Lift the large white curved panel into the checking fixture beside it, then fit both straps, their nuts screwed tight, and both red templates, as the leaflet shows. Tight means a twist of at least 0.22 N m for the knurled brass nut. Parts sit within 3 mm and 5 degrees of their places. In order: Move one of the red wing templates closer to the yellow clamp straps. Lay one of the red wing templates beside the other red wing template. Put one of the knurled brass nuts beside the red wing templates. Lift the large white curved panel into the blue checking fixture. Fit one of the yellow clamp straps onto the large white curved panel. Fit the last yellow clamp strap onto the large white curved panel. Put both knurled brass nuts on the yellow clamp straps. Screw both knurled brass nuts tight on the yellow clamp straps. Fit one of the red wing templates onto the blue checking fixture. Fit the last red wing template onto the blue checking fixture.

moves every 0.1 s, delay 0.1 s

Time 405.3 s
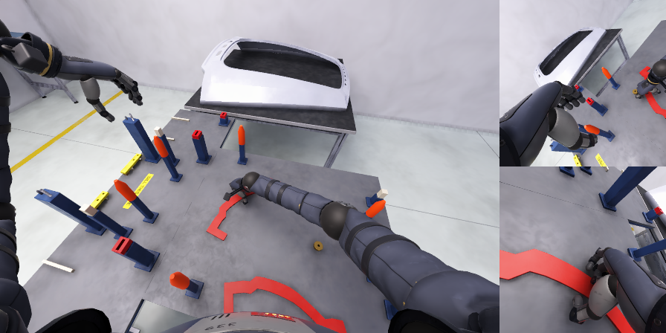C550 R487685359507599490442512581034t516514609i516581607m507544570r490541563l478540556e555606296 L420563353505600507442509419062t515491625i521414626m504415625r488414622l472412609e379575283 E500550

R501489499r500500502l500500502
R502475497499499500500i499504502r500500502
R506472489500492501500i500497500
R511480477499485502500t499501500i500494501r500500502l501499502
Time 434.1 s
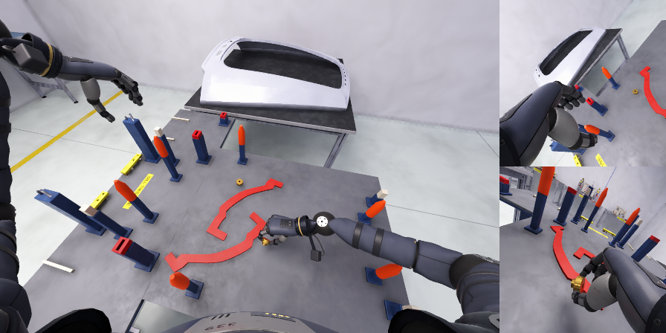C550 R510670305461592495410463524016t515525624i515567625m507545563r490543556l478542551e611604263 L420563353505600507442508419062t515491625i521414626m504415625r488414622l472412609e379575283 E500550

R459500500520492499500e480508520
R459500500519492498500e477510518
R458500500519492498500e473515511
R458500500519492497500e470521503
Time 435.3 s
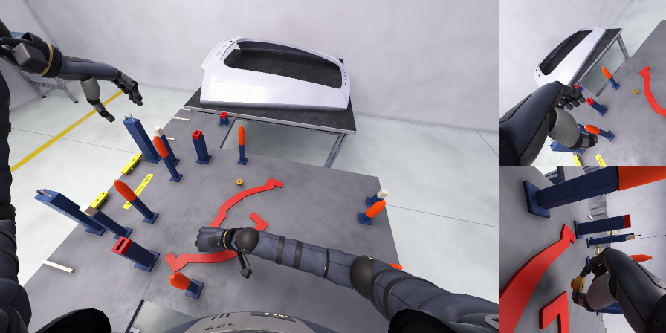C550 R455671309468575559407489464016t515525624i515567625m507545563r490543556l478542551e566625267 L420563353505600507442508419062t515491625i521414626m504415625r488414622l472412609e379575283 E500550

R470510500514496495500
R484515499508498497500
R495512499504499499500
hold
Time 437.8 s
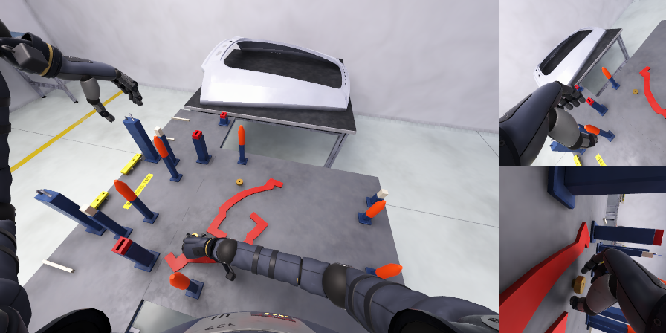C550 R446681309470567568409500460033t515514624i515580625m507543569r490541560l478540555e555627264 L420563353505600507442509419062t515491625i521414626m504415625r488414622l472412609e379575283 E500550

Rm500500504r500498504l501498503
Rm500500503
R500498500l500500502
R500486500r500501502
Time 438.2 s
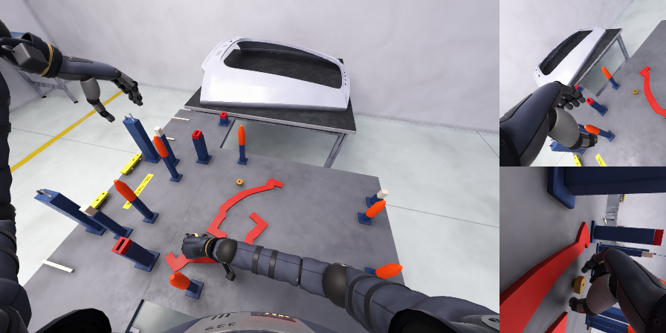C550 R446680309470567568409499460034t515513624i515580625m507543574r490539564l479538558e555627264 L420563353505600507442509419062t515491625i521414626m504415625r488414622l472412609e379575283 E500550

R502472501
R509465503498501501500l500501501
R518464506496504502500i500501500e520498502
R530463511493507503500e528498500
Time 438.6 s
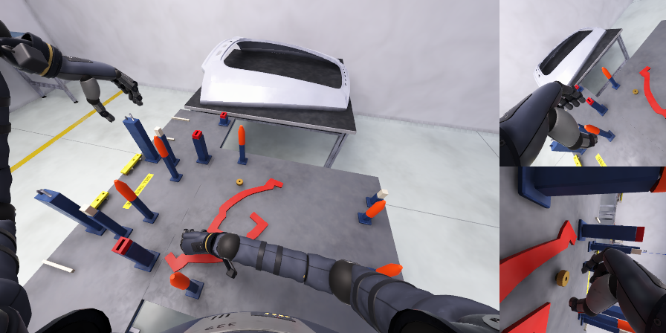C550 R450666310470568567408497462034t515513624i515580625m507543574r490540566l478539559e561627266 L420563353505600507442509419062t515491625i521414626m504415625r488414622l472412609e379575283 E500550

R540462513490509505500t500499500e535495501
R544462516489509506500e539492502
R545464516489510506500e537490501
R545465516490510505500e536489500
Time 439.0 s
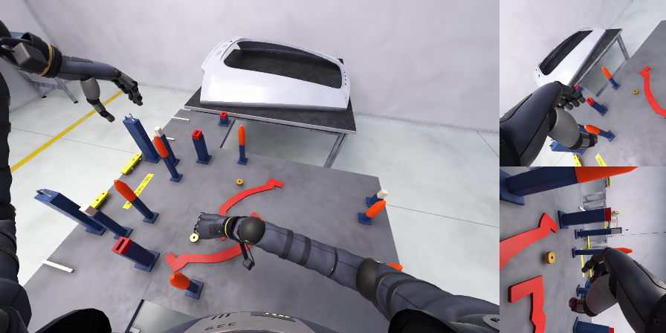C550 R468650316473576559404484476035t515512624i515581625m507543574r490540566l478539559e577623266 L420563353505600507442509419062t515491625i521414626m504415625r488414622l472412609e379575283 E500550

R545464515490511504500i500501500e534487500
R545464515490511504500e532486501
R545464516490511504500t500499500
R545465516490511504500
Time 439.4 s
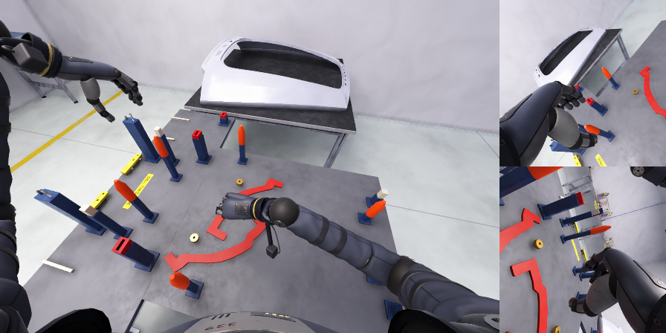C550 R488635322477582552403476495036t515512624i515582625m507543574r490540566l478539559e592617266 L420563353505600507442509419062t515491625i521414626m504415625r488414622l472412609e379575283 E500550

R545465516490512504500t500499500i500501500
R544464516490512503500
R544464516490512503500t500499500
R545465515490512502500
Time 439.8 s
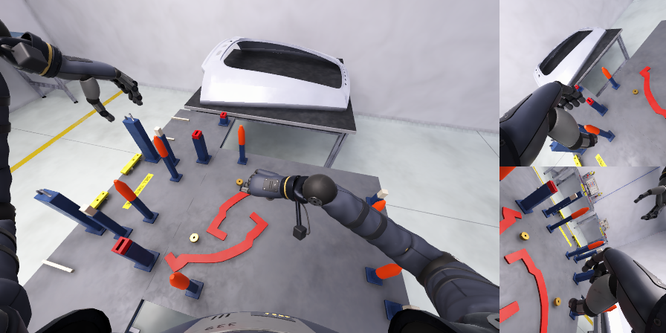C550 R508619328480588543406471516037t515511624i514582625m507543574r490540566l478539559e605608267 L420563353505600507442509419062t515491625i521414626m504415625r488414622l472412609e379575283 E500550

R545465516491512502500t500499500i500501500
R544464516491512502500
R545464515491512502500t500499500
R545464515491513501500
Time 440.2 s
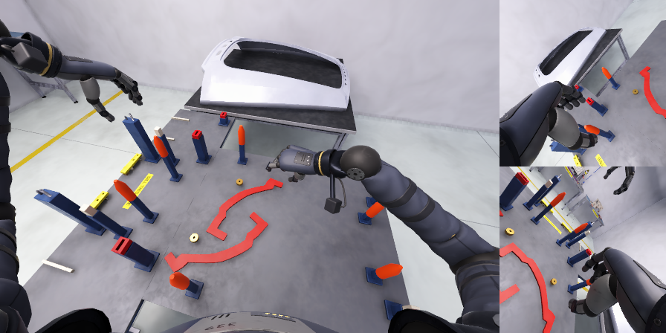C550 R528604334484593533412471537038t515510624i514583625m507543574r490540566l478539559e616595267 L420563353505600507442509419062t515491625i521414626m504415625r488414622l472412609e379575283 E500550

R544465516491513500500t500499500i500501500
R544465516492513500500
R545465516492513500500t500499500
R545465515491513500500
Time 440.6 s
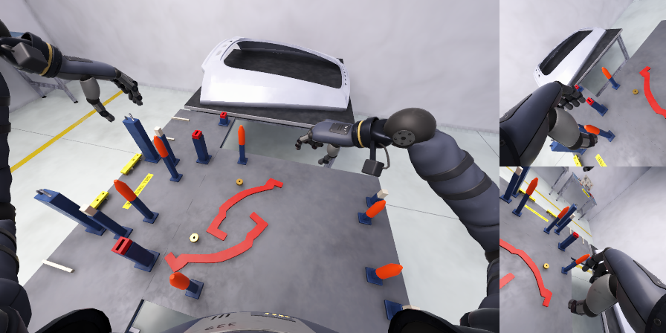C550 R548588341489596524421477557039t515509624i514584625m507543574r490540566l478539559e623584267 L420563353505600507442509419062t515491625i521414626m504415625r488414622l472412609e379575283 E500550

R545464515491513500500t500499500i500501500
R544464516492513500500
R544465516493513499500t500499500
R545465515493513498500
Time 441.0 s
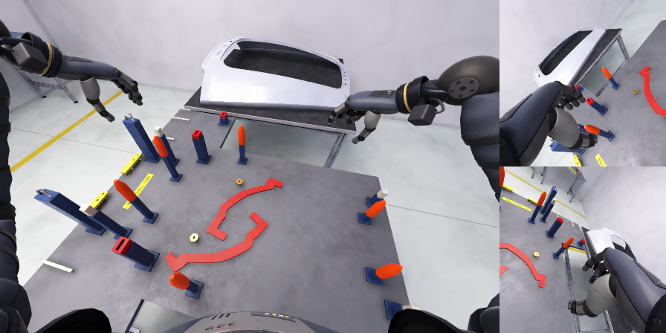C550 R568573347492599513434485574040t515509624i514585625m507543574r490540566l478539559e625574270 L420563353505600507442509419062t515491625i521414626m504415625r488414622l472412609e379575283 E500550

R543466514493513498500
R527478509495508499500
R509492503
hold
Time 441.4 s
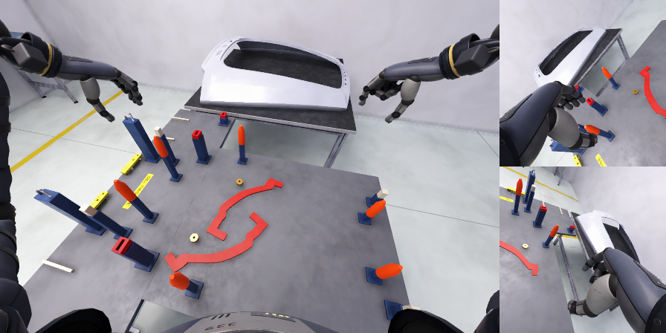C550 R580563350494600507444491582041t515508624i514585625m507543574r490540566l478539559e625568274 L420563353505600507442509419062t515491625i521414626m504415625r488414622l472412609e379575283 E500550

hold
hold
B495500500
B486500499
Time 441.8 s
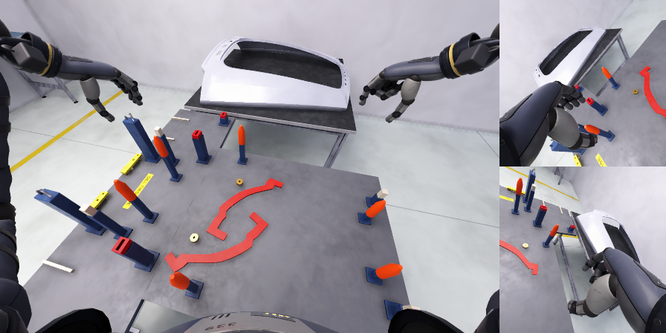C550 R580563350495600507444491582041t515508624i514585625m507543574r490540566l478539559e625568274 L420563353505600507442508419062t515491625i521414626m504415625r488414622l472412609e379575282 E500550

B475500499
R500498495 B465500498
B456500498
B448500498
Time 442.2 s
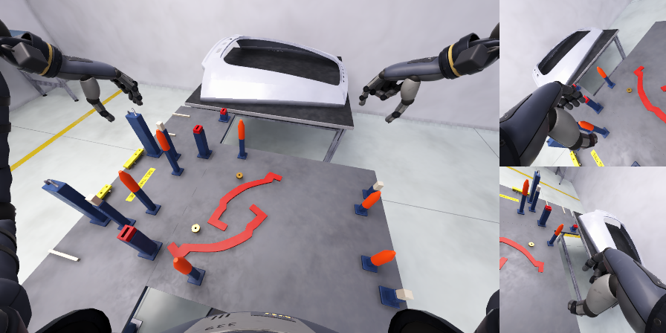C550 R580563350495600507443491582041t515508624i514585625m507543574r490540566l478539559e625568274 L420563353505600507442508419062t515491625i521414626m504415625r488414622l472412609e379575283 E500550

B442500498
B437500497
B434500497
B433500497
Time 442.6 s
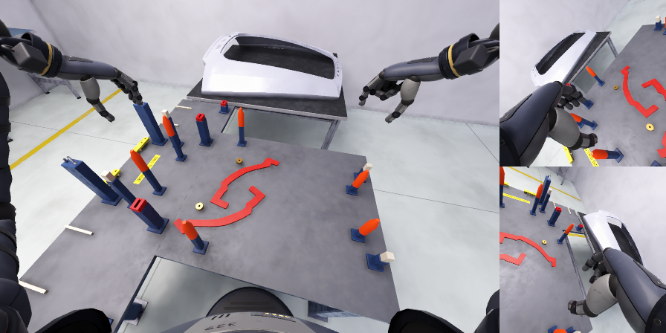C550 R580563350495600507444491582041t515508624i514585625m507543574r490540566l478539559e625568274 L420563353505600507442508419062t515491625i521414626m504415625r488414622l472412609e379575283 E500550

R500499499 B434500497
B437500497
B441500497
B447500497
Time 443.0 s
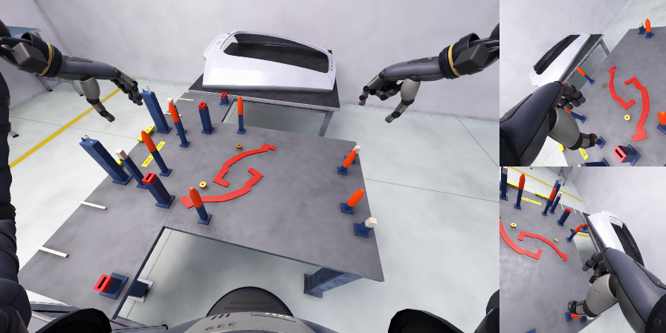C550 R580563351495600507444491582041t515508624i514585625m507543574r490540566l478539559e625568275 L420563353505600507442509419062t515491625i521414626m504415625r488414622l472412609e379575283 E500550

B455500498
B464500499
B474500499
B485500499
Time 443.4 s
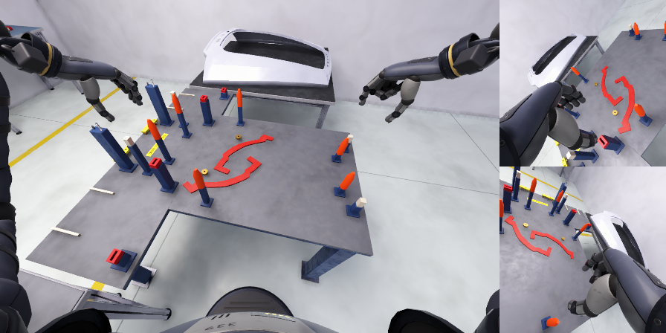C550 R580563351495600508444491582041t515508624i514585625m507543574r490540566l478539559e625568276 L420563353505600507442509419062t515491625i521414626m504415625r488414622l472412609e379575284 E500550

B494500499
B496500498
B491500494
B484500490
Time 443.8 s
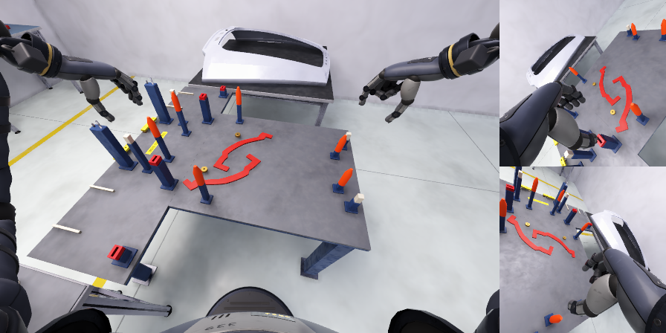C550 R580564350495600507444492582041t515508624i514585625m507543574r490540566l478539559e625568273 L420564352505600506442508419062t515491625i521414626m504415625r488414622l472412609e379575281 E500550

B478501485
B472501480
B466501477
R501500500 L501500500 B461501474
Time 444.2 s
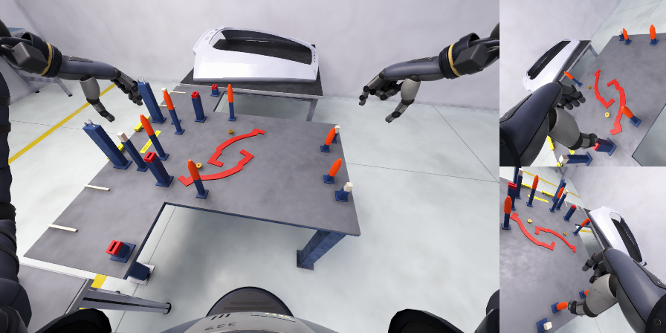C550 R580563351495600507444491582041t515508624i514585625m507543574r490540566l478539559e625568274 L420563353505600507442508419062t515491625i521414626m504415625r488414622l472412609e379575283 E500550

B456502470
R500499497500501500500 B451502466
B446502465
B442502462
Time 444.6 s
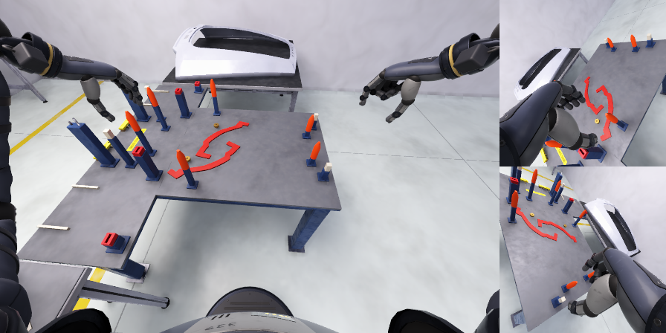C550 R580563350495600507444491583041t515508624i514585625m507543574r490540566l478539559e625568274 L420563353505600507442508419062t515491625i521414626m504415625r488414622l472412609e379575283 E500550

L500499499 B439502459
B436503456
B433503454
R501499499 L500500499 B430503454
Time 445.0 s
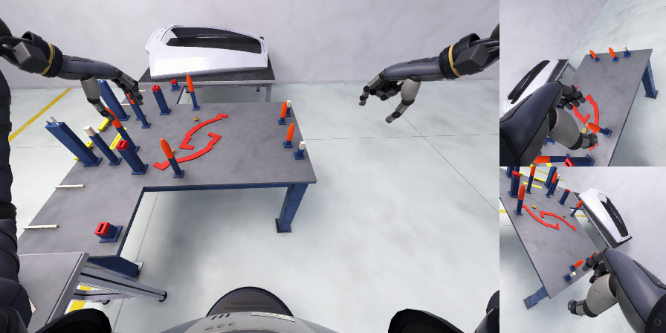C550 R580563350495600507444491583041t515508624i514585625m507543574r490540566l478539559e625568274 L420563353505600507442508419062t515491625i521414626m504415625r488414622l472412609e379575283 E500550

B429503453
B428504451
B427504451
B427503452
